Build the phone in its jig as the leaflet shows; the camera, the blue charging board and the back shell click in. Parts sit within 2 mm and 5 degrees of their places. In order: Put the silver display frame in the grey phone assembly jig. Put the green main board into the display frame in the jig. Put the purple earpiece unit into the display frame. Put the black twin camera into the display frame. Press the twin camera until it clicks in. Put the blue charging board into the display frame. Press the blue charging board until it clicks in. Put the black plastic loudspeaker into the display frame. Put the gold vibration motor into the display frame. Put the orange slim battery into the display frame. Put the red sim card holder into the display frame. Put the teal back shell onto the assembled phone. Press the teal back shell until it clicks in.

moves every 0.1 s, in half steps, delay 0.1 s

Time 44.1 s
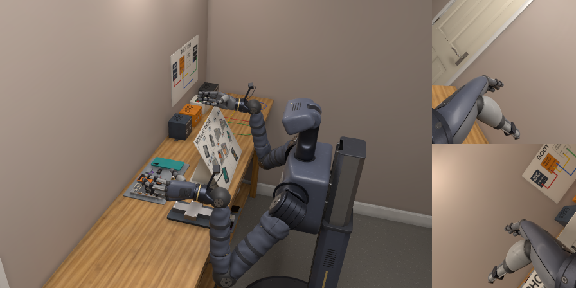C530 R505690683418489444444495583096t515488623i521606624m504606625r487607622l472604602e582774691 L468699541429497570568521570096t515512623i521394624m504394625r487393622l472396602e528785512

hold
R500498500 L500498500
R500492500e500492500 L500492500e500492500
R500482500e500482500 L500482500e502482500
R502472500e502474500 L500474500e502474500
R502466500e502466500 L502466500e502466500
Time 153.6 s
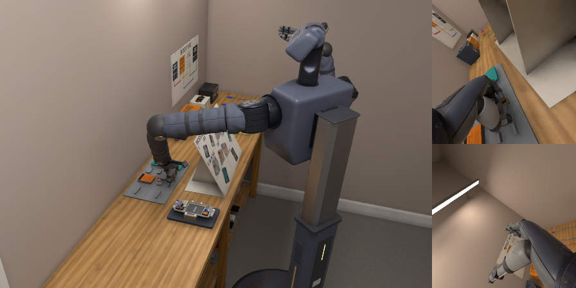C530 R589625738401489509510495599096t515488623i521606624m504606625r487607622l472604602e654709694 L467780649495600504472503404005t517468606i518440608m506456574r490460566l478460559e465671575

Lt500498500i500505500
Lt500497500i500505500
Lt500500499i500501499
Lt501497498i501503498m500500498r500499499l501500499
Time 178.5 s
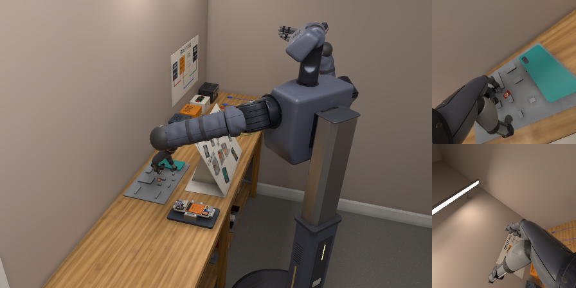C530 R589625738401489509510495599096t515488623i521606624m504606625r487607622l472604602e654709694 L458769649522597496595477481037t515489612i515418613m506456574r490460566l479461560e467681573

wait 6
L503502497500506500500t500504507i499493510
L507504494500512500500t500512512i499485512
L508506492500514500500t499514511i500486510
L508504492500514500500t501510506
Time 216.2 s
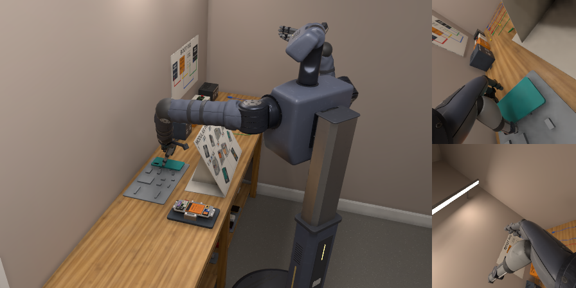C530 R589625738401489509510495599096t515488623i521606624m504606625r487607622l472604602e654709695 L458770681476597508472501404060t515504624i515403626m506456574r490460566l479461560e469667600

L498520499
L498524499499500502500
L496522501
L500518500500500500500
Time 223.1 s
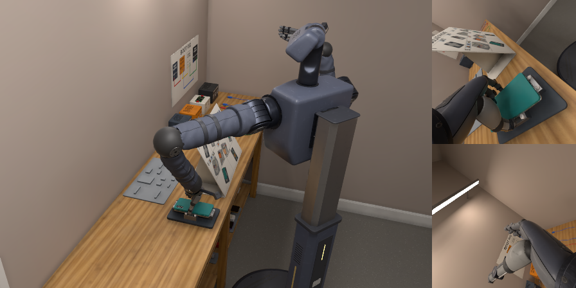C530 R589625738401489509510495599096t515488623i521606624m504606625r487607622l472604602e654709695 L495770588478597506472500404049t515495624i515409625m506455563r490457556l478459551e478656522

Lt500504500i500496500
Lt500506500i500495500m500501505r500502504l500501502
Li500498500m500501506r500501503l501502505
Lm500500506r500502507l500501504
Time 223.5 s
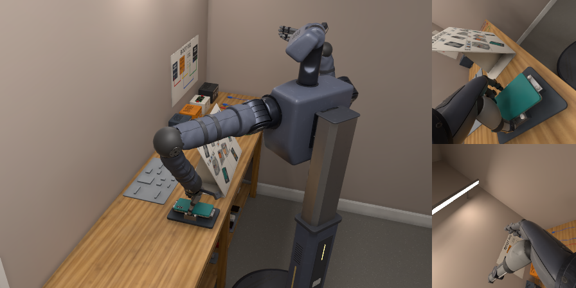C530 R589625738401489509510495599096t515488623i521606624m504606625r487607622l472604602e654709695 L495769589478597506472500404056t515500624i515404625m506456565r490458558l478459552e478656522

Lm500500506r500500504
Lm500500506r500500504l500500502
Lr500500502
Lr500500502
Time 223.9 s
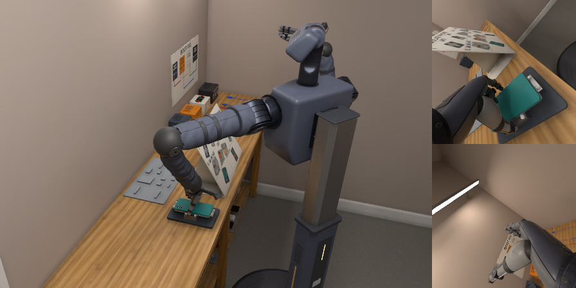C530 R589625738401489509510495599096t515488623i521606624m504606625r487607622l472604602e654709695 L495769589478597506472500404057t515502624i515404625m506456573r490459563l478460556e478656522

Lr500500502l500500502
Lr500500502
Lr500501501
L500494500r500501501l501500501
L500488500
L502484500
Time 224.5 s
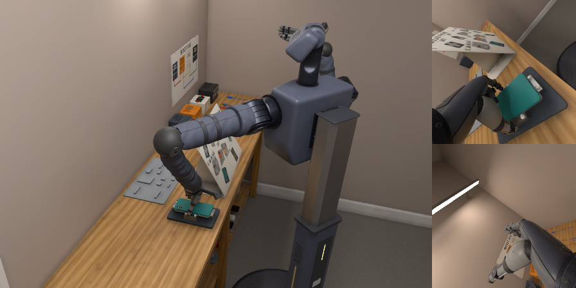C530 R589625738401489509510495599096t515488623i521606624m504606625r487607622l472604602e654709695 L494769589478597506472500404057t515502624i515404625m506456574r490460566l478460559e479655522

L500484500500498498500t500495500i500505500l500501501
L500490500501488496500t500487500i500512500
L500496502501478496500i500512500
L500500502501474496500t500488500i500512500
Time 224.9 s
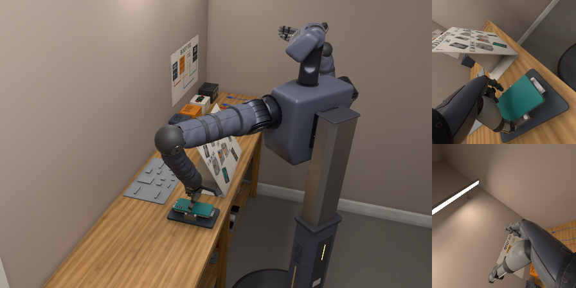C530 R589625738401489509510495599096t515488623i521606624m504606625r487607622l472604602e654709695 L495766588479598505478501402046t515495624i515412625m506456574r490460566l478461560e480654521

L499500502501472496500t500499500i500501500
L500500502503472495500t501484498i501516498m500500499r500500499l501499499
L500500502503476495500t500499500i500503500m500500501r499500500l501500500
L500500500501486496500t500497500i500504500r500500501
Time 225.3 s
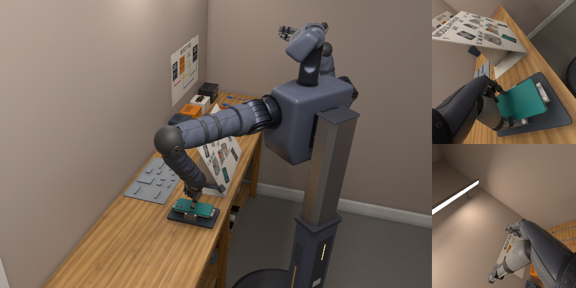C530 R589625738401489509510495599096t515488623i521606624m504606625r487607622l472604602e654709695 L495766589482598503498502400028t515483624i515425625m506456574r490460566l479461559e479655522

L500500500500494498500t500490499i501510499m500501500r500500499l500500499
L500502500t500499500i500499500r501500500l500499500
L500506500l500499500
L500510500r500500501l500500501
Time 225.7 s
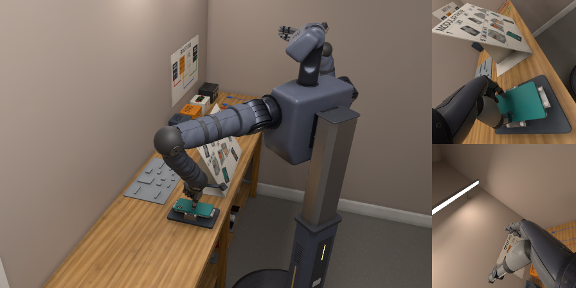C530 R589625738401489509510495599096t515488623i521606624m504606625r487607622l472604602e654709695 L495766589483599502503502400021t515478624i516429625m506457574r490460566l479461559e479656522

L500514500m500499501
L500520498t501503501
L497526497t501504501
L497532497
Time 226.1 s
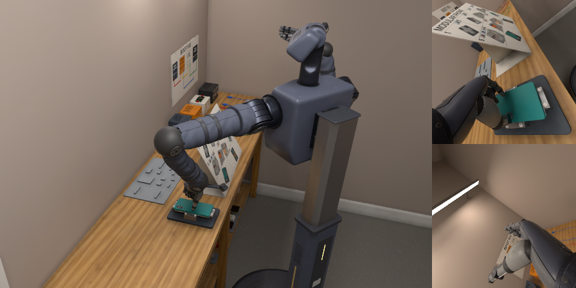C530 R590625738401489509510495599096t515488623i521606624m504606625r487607622l472604602e654709694 L495767589483598502503502400025t513480623i515424625m506456575r490460566l479461560e478656523

L495538497t503505502i501498501
L493542496
L493548496t506505502
Lt507506502
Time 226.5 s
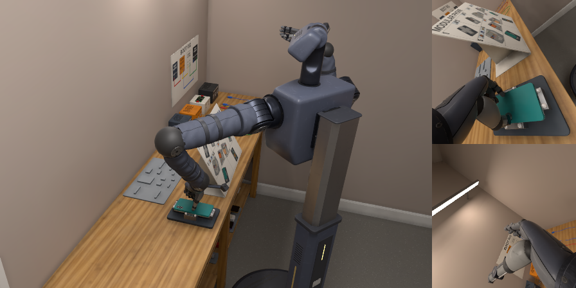C530 R591625738401488509510495599096t515488623i521606624m504606625r487607622l472604602e654709694 L496767590482598501503502400026t511481623i514425625m506456575r490460566l479461560e478657523

R484500502 L490504500500500498500t508506503
Lt509506503i503496502
L493508504i501499501
Lt502499500i500501500
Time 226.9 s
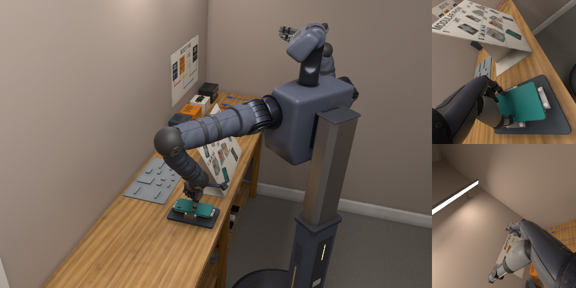C530 R589625738401489509510495599096t515488623i521606624m504606625r487607622l472604602e654709695 L495767590483599500504500400033t517487625i516422626m506456575r490460566l479461560e478656523

Lt501498500i499502499
R498500499 L498508500t500498499
L496506501t501497499
L496504501
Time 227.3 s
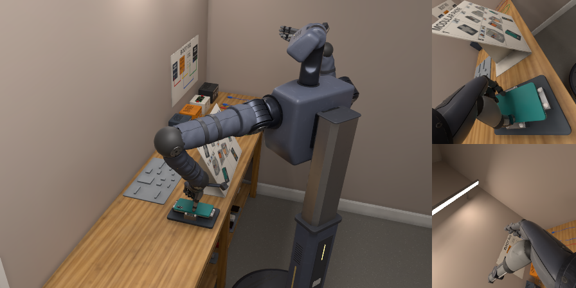C530 R590625738401489509510495599096t515488623i521606624m504606625r487607622l472604602e654709695 L495767590483598500504500400032t516486625i515423626m506456575r490460566l479461560e478656523

L498502500t501496500
L500498502t500496500
L500494502t500495500
L499482502t499497500
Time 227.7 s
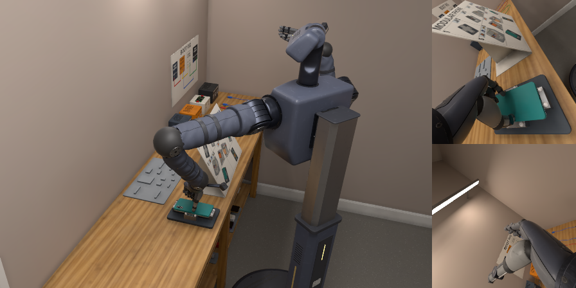C530 R589625738401489509510495599096t515488623i521606624m504606625r487607622l472604602e654709695 L495767590483598500504501400029t517483625i515423625m506456575r490460566l479461560e478656522

L498468499500500500500t499506500i500494500
L496452491496498501500t499516500i500485500
L491446480488498501500t499521500i500481500
L481448457482498500500
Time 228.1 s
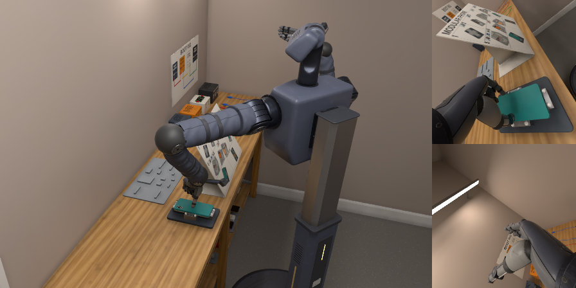C530 R589625738401489509510495599096t515488623i521606624m504606625r487607622l472604602e654709695 L494759588482598498504499400041t516491625i515414626m506456575r490460566l479461560e483647518

L471456439479496499500
L462464427477494499500
L460468421475494500500
L460470419475496500500
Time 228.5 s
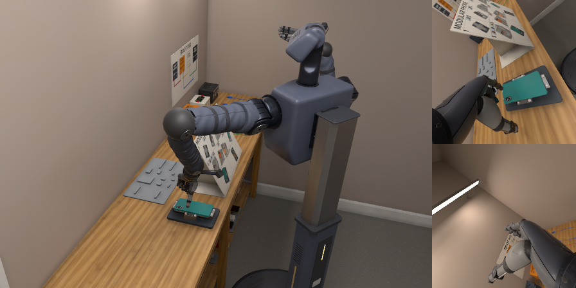C530 R589625738401489509510495599096t515488623i521606624m504606625r487607622l472604602e654709695 L488750574483597482508483402059t515503625i515404626m506456575r490460566l479461560e489630516

L461472423475496498500
L464474428477496497500
L468478438479496499500
L473482449484496500500
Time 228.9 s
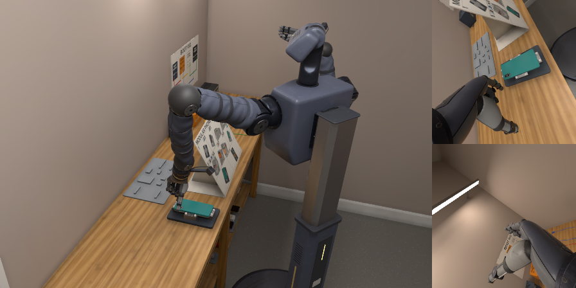C530 R589625738401489509510495599096t515488623i521606624m504606625r487607622l472604602e654709694 L480743558485592465510466406059t515503625i515404626m506456575r490460566l479461560e491615523

L480486462487496499500
L491492480
hold
hold
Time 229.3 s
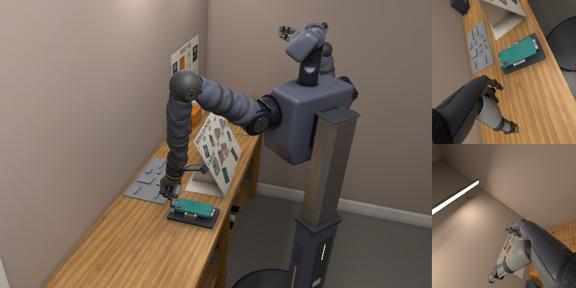C530 R589625738401489509510495599096t515488623i521606624m504606625r487607622l472604602e654709694 L476741551486590458512459409059t515503625i515404626m506456575r490460566l479461560e491611527

hold
hold
L502502501
hold
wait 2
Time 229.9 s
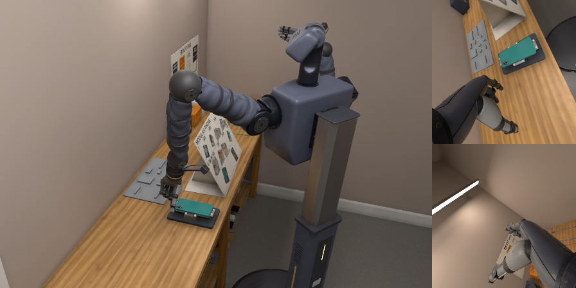C530 R589625738401489509510495599096t515488623i521606624m504606625r487607622l472604602e654709694 L477741551486590458512459409059t515503625i515404626m506456575r490460566l479461560e491612527

hold
hold
hold
hold
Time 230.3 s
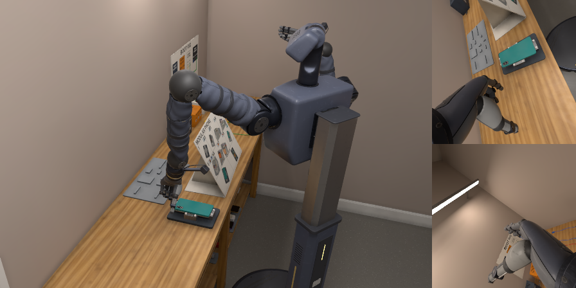C530 R589625738401489509510495599096t515488623i521606624m504606625r487607622l472604602e654709694 L477741551486590458512459409059t515503625i515404626m506456575r490460566l479461560e491612527

hold
hold
hold
hold
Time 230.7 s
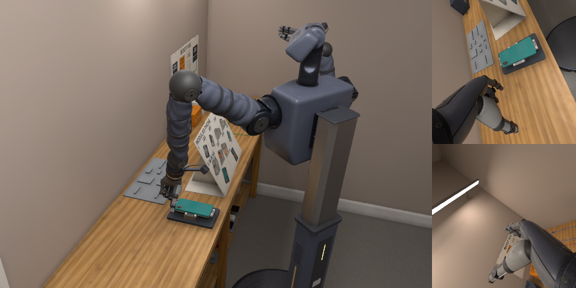C530 R589625738401489509510495599096t515488623i521606624m504606625r487607622l472604602e654709694 L477741551486590458512459409059t515503625i515404626m506456575r490460566l479461560e491612527

done
